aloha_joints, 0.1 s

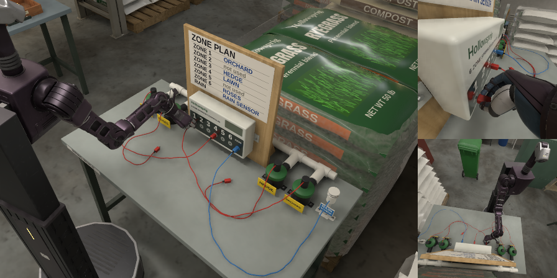R joints 23 0 13 78 -42 -75 108, 543 -339 118, 52 -11 -85, -29 -96 -6, 10, tips 10 28 103, 20 50 105, 5 51 104, -9 36 47, -18 35 43. Torso joints 833. Base. Camera -533 -976 1232, 64 33 -70, 45 -89 0
[0.397, 0.003, 0.220, 1.357, -0.740, -1.317, 1.878, 0.13, 0.010, 0.028, 0.103, 0.020, 0.050, 0.105, 0.005, 0.051, 0.104, -0.009, 0.036, 0.047, -0.018, 0.035, 0.043, 0.833, 0.000, 0.000, 0.000]

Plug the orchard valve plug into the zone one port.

[0.432, 0.009, 0.217, 1.292, -0.745, -1.290, 1.902, 0.00, 0.018, 0.056, 0.090, 0.017, 0.036, 0.099, 0.004, 0.037, 0.097, -0.009, 0.036, 0.047, -0.018, 0.034, 0.043, 0.833, 0.000, 0.000, 0.000]
